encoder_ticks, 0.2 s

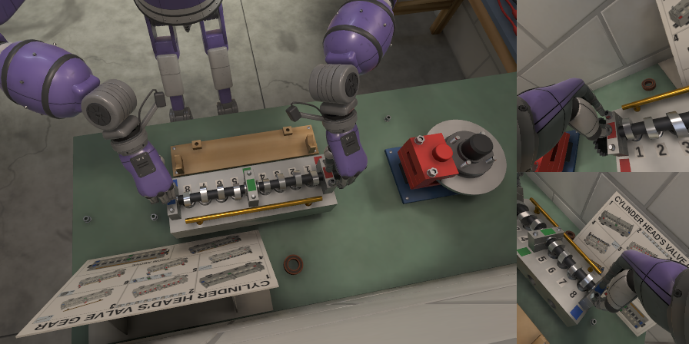R joints 114 37 -100 97 63 -57 53, 580 -80 163, -1 0 -100, 96 30 -1, 10, tips 12 28 125, 16 63 126, 6 43 74, -10 40 66. L joints 111 52 -96 90 57 -65 65, 613 283 163, 0 0 -100, -95 -30 0, 10, tips 15 -30 124, 15 -65 126, 6 -44 74, -10 -40 66. Torso joints 471. Base. Camera 843 51 868, -35 9 -93, 19 98 3
3347,2466,910,3152,2760,1402,2657,10,12,28,125,16,63,126,6,43,74,-10,40,66,3313,2639,956,3074,2694,1306,2784,10,15,-30,124,15,-65,126,6,-44,74,-10,-40,66,471,0,0,2048

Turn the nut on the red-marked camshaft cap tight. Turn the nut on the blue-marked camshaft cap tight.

3344,2452,915,3188,2732,1378,2708,8,15,30,124,15,63,125,6,43,74,-10,40,66,3308,2593,963,3037,2696,1300,2788,8,14,-31,124,15,-63,125,6,-43,74,-10,-41,66,471,0,0,2048
